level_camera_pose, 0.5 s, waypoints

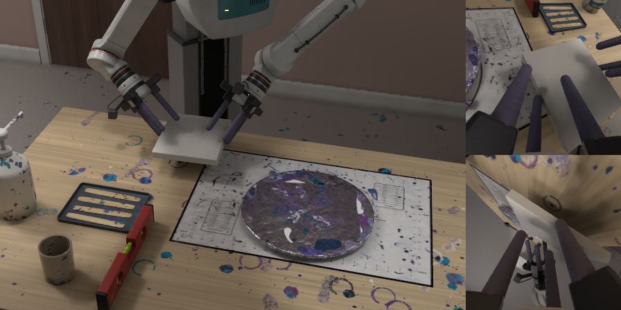R -165 968 1504, 66 62 -42, -52 79 33, 59. L -14 969 1466, -57 65 -51, -82 -38 43, 58. Camera 1063, 1 58 82, 100 -2 0
R459742626566562458448579533059 L496742617443565449418462543058

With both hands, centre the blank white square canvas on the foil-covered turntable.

R481742604573561470443579524058 L519742602452564440412462529058
